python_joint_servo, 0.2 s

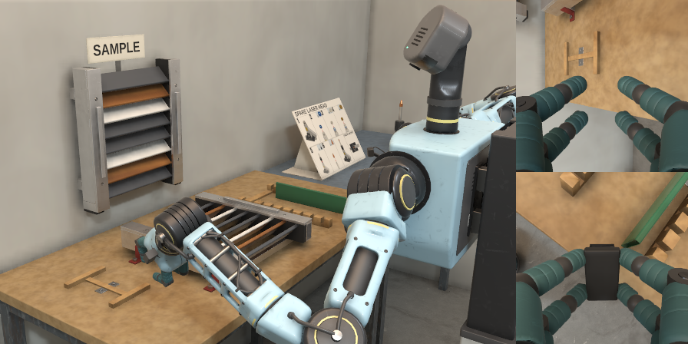R joints 49 111 -73 109 113 -38 37, 402 -498 107, 47 17 -87, 61 -77 19, 23, tips 18 -19 130, 19 20 130, -19 20 131, -19 -20 131. L joints -17 48 37 119 82 -76 -5, 458 384 190, 64 -40 -65, -71 -1 -70, 26, tips 19 21 131, 19 -21 131, -19 -21 131, -19 21 131. Torso joints 700. Base. Camera -289 1127 694, 54 -79 -29, -82 -57 1
right.servo_j([0.860, 1.938, -1.274, 1.909, 1.967, -0.662, 0.654])
right.gripper.move(0.023)
right.move_thumb(0.018, -0.019, 0.130)
right.move_index(0.019, 0.020, 0.130)
right.move_middle(-0.019, 0.020, 0.131)
right.move_ring(-0.019, -0.020, 0.131)
left.servo_j([-0.297, 0.839, 0.654, 2.082, 1.436, -1.320, -0.091])
left.gripper.move(0.026)
left.move_thumb(0.019, 0.021, 0.131)
left.move_index(0.019, -0.021, 0.131)
left.move_middle(-0.019, -0.021, 0.131)
left.move_ring(-0.019, 0.021, 0.131)
torso.move(0.700)
base.move(0.000, 0.000, 0.000)

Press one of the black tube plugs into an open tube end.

right.servo_j([0.848, 2.009, -1.431, 2.120, 1.970, -0.271, 0.739])
right.gripper.move(0.009)
right.move_thumb(0.018, 0.004, 0.119)
right.move_index(0.019, -0.016, 0.110)
right.move_middle(-0.019, -0.018, 0.109)
right.move_ring(-0.019, 0.017, 0.110)
left.move_thumb(0.019, 0.021, 0.132)
